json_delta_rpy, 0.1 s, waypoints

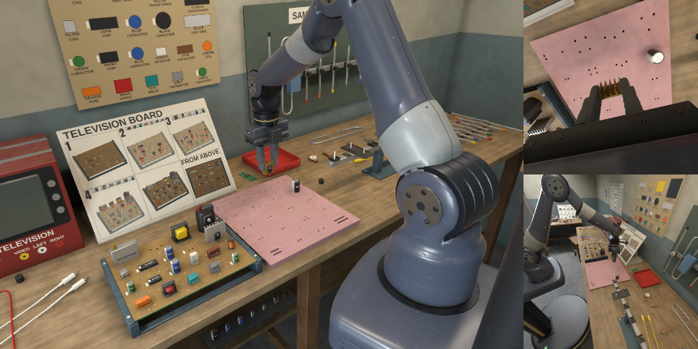R 531 -153 121, 0 0 -100, -28 -96 0, 31. Base. Camera -31 540 564, 57 -67 -47, -78 -63 -4

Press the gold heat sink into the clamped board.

{"arm": {"position": {"x": 24.4, "y": 114.2, "z": 16.8}, "rotation": {"roll": 0.1, "pitch": 0.2, "yaw": -0.4}, "grip": 0.00}, "base": {"forward": 0.3, "left": 0.7, "turn_left": 0.0}}
